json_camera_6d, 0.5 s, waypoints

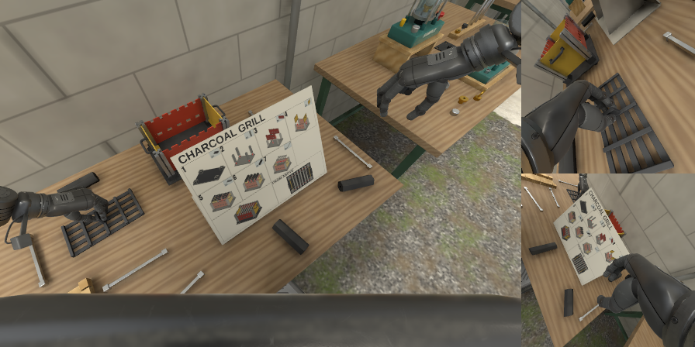R 301 -135 502, 0 53 85, -95 -27 17, 40, tips 15 19 124, 23 74 126, 7 74 125, -10 41 67, -21 39 60. L -476 127 678, 0 53 85, -78 53 -33, 2, tips 15 -37 124, 25 -54 126, 6 -55 125, -10 -40 62, -21 -40 56. Base. Head 0 58. Camera 1458, 0 -53 -85
{"right": {"position": [0.301, -0.135, 0.502], "rotation": [-0.317, 0.805, -0.501, -0.948, -0.271, 0.165], "gripper": 0.040, "thumb": [0.015, 0.019, 0.124], "index": [0.023, 0.074, 0.126], "middle": [0.007, 0.074, 0.125], "ring": [-0.010, 0.041, 0.067], "little": [-0.021, 0.039, 0.060]}, "left": {"position": [-0.476, 0.127, 0.678], "rotation": [0.623, 0.667, -0.409, -0.783, 0.528, -0.330], "gripper": 0.002, "thumb": [0.015, -0.037, 0.124], "index": [0.025, -0.054, 0.126], "middle": [0.006, -0.055, 0.125], "ring": [-0.010, -0.040, 0.062], "little": [-0.021, -0.040, 0.056]}, "base": [0.000, 0.000, 0.000], "head": [0.001, 1.013]}

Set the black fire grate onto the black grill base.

{"right": {"position": [0.300, -0.135, 0.502], "rotation": [-0.317, 0.805, -0.502, -0.948, -0.271, 0.165], "gripper": 0.040, "thumb": [0.015, 0.019, 0.124], "index": [0.023, 0.074, 0.126], "middle": [0.007, 0.074, 0.125], "ring": [-0.010, 0.041, 0.066], "little": [-0.021, 0.039, 0.059]}, "left": {"position": [-0.471, 0.108, 0.663], "rotation": [0.622, 0.666, -0.411, -0.783, 0.527, -0.331], "gripper": 0.000, "thumb": [0.018, -0.063, 0.114], "index": [0.021, -0.040, 0.120], "middle": [0.005, -0.045, 0.119], "ring": [-0.010, -0.041, 0.057], "little": [-0.021, -0.041, 0.052]}, "base": [0.000, 0.000, 0.000], "head": [0.001, 1.013]}
